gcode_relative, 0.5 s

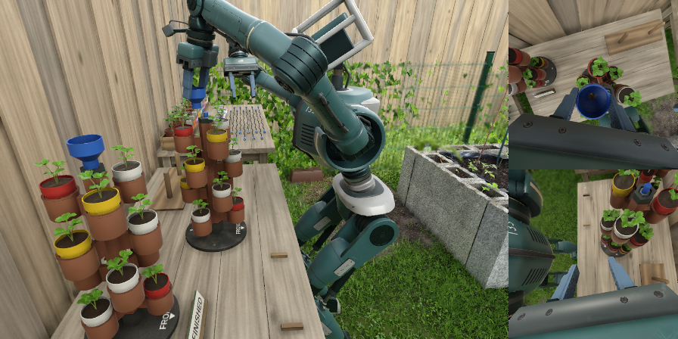R 330 -43 436, -8 49 -87, 98 17 1, 54. L 462 154 482, 22 -13 -97, -50 -87 0, 53. Base. Camera 341 955 611, -4 -91 -41, -100 5 -2

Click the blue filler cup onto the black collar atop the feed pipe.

T2 G91 G1 X-16.7 Y-32.4 Z-10.2 A0.0 B0.0 C0.0 S44.1
